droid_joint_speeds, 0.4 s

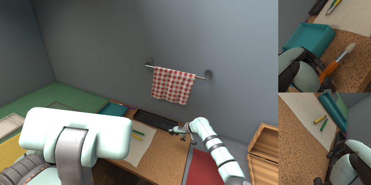R joints 75 47 -51 73 118 -75 -31, 624 -132 878, 14 -1 -99, 14 99 1, 30, tips 13 10 91, 13 69 91, 5 36 62. L joints 1 47 15 123 79 -90 28, 425 379 806, 0 0 -100, -97 24 0, 4, tips 15 -26 90, 16 -48 91, 5 -37 59. Torso joints 185. Base. Camera 11 -152 1559, 76 34 -55, 43 -90 4

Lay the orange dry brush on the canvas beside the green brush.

[0.00, 0.00, 0.00, 0.00, 0.00, 0.00, 0.00, 0.63, 0.000, 0.000, 0.000, 0.000, 0.000, 0.000, 0.000, 0.000, 0.000, 0.07, 0.23, 0.12, 0.11, 0.29, -0.19, 0.27, 1.00, 0.000, -0.003, 0.000, -0.001, 0.003, -0.001, 0.000, 0.000, -0.008, -0.001, 0.000, 0.000, 0.000]
